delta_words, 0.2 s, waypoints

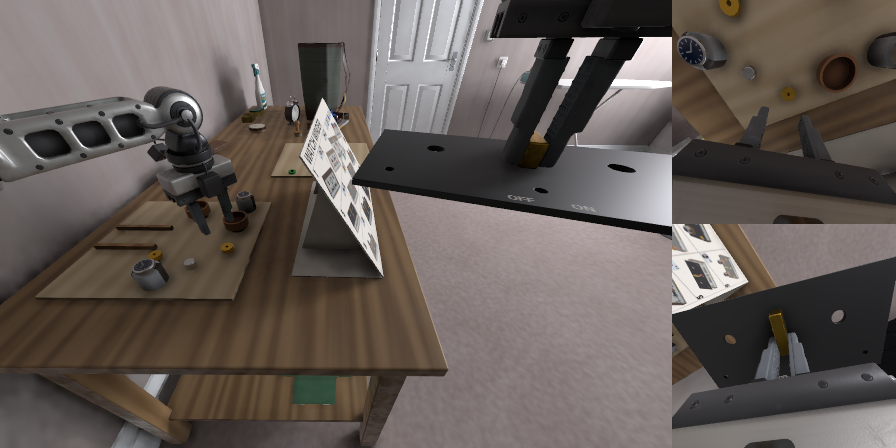R 165 73 197, 1 100 0, 94 -1 -34, 14. L -243 295 386, 0 100 -1, 60 0 80, 43. Base. Head 0 38. Camera 1177, 0 61 79, 100 0 0

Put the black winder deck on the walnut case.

R up 1 close 13 L left 5 down 33 away 13 ccw 1 E501500
